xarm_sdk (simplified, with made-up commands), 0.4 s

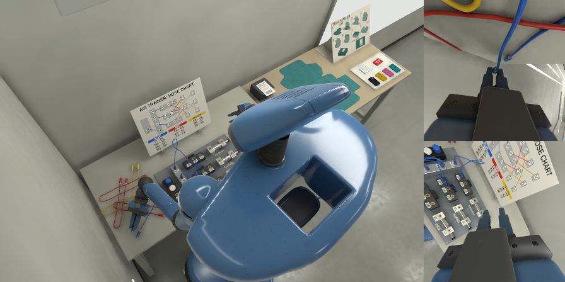R 435 -279 342, 60 30 -74, 79 -37 50, 22. L 391 392 55, -42 71 -57, -85 -52 -3, 11. Base. Camera -169 430 1586, 38 -37 -85, -65 -76 4
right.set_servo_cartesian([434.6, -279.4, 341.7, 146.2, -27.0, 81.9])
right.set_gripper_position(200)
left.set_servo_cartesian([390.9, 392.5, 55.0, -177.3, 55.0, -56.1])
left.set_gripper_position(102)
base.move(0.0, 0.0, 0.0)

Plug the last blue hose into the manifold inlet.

right.set_servo_cartesian([434.1, -279.6, 341.8, 146.1, -27.1, 81.9])
left.set_servo_cartesian([374.3, 367.0, 106.2, -164.6, 41.5, -51.7])
left.set_gripper_position(0)
base.move(0.0, 0.1, 0.0)
